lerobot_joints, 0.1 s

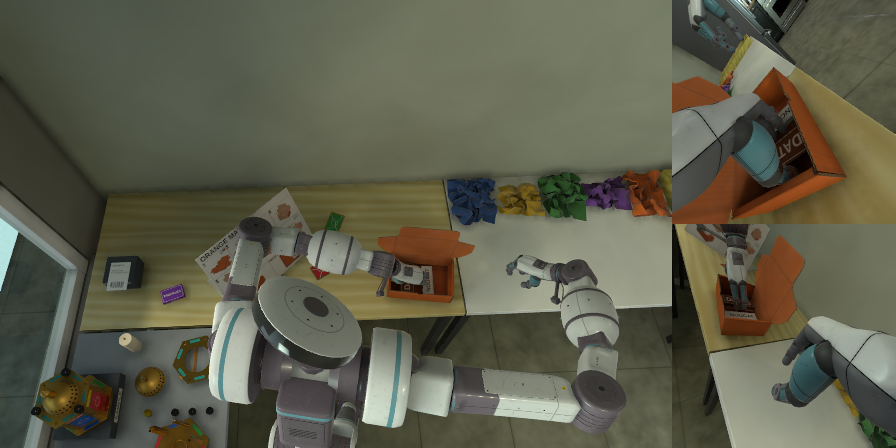R joints 61 94 -65 89 139 -53 -80, 528 -639 960, 4 8 -100, 61 79 9, 23, tips 22 28 153, 22 88 154, 9 54 93. L joints 84 14 -98 105 39 -51 15, 517 -259 835, 26 3 -96, -9 100 1, 65, tips 21 -16 153, 31 -104 155, 6 -100 154. Torso joints 512. Base. Camera -206 -113 2578, 47 8 -88, 15 -99 -1
{"right_j1.pos": 61.2, "right_j2.pos": 93.7, "right_j3.pos": -64.6, "right_j4.pos": 89.0, "right_j5.pos": 139.0, "right_j6.pos": -52.8, "right_j7.pos": -80.4, "right_grip.pos": 19, "right_thumb_x.pos": 21.7, "right_thumb_y.pos": 27.6, "right_thumb_z.pos": 153.1, "right_index_x.pos": 22.4, "right_index_y.pos": 88.1, "right_index_z.pos": 154.5, "right_middle_x.pos": 8.9, "right_middle_y.pos": 54.2, "right_middle_z.pos": 92.5, "left_j1.pos": 83.6, "left_j2.pos": 13.6, "left_j3.pos": -98.0, "left_j4.pos": 105.3, "left_j5.pos": 39.2, "left_j6.pos": -50.9, "left_j7.pos": 14.8, "left_grip.pos": 55, "left_thumb_x.pos": 21.2, "left_thumb_y.pos": -16.5, "left_thumb_z.pos": 153.2, "left_index_x.pos": 30.5, "left_index_y.pos": -104.0, "left_index_z.pos": 155.1, "left_middle_x.pos": 5.6, "left_middle_y.pos": -100.0, "left_middle_z.pos": 154.4, "t1.pos": 512.3, "forward.pos": 0.0, "left.pos": 0.0, "turn_left.pos": 0.0}

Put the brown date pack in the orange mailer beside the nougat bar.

{"right_j1.pos": 61.2, "right_j2.pos": 93.7, "right_j3.pos": -64.7, "right_j4.pos": 89.0, "right_j5.pos": 139.0, "right_j6.pos": -52.8, "right_j7.pos": -80.4, "right_grip.pos": 19, "right_thumb_x.pos": 21.6, "right_thumb_y.pos": 28.0, "right_thumb_z.pos": 153.1, "right_index_x.pos": 22.3, "right_index_y.pos": 88.2, "right_index_z.pos": 154.5, "right_middle_x.pos": 8.9, "right_middle_y.pos": 54.2, "right_middle_z.pos": 92.2, "left_j1.pos": 85.6, "left_j2.pos": 13.8, "left_j3.pos": -96.8, "left_j4.pos": 107.3, "left_j5.pos": 41.4, "left_j6.pos": -52.8, "left_j7.pos": 14.9, "left_grip.pos": 55, "left_thumb_x.pos": 21.2, "left_thumb_y.pos": -14.7, "left_thumb_z.pos": 153.2, "left_index_x.pos": 30.5, "left_index_y.pos": -103.0, "left_index_z.pos": 155.1, "left_middle_x.pos": 5.6, "left_middle_y.pos": -101.4, "left_middle_z.pos": 154.4, "t1.pos": 512.6, "forward.pos": -0.1, "left.pos": -0.1, "turn_left.pos": 0.0}
